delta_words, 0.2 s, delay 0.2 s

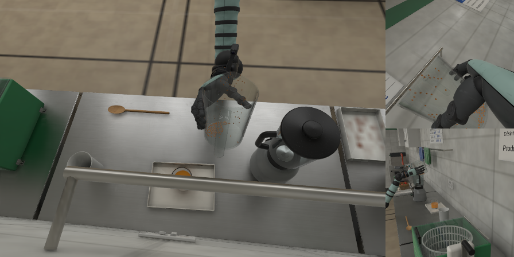R 59 447 248, 37 -24 -90, -93 -16 -34, 96, tips 15 -12 123, 26 109 123, 5 106 125, -16 105 122, -40 103 102. Base. Camera 880, -4 91 41, 100 4 0

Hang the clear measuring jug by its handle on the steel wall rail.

R right 24 up 111 near 37 tipnear 4 ccw 6 tipleft 3 close 6t499523502i499479504m500481501r500494502l500500500
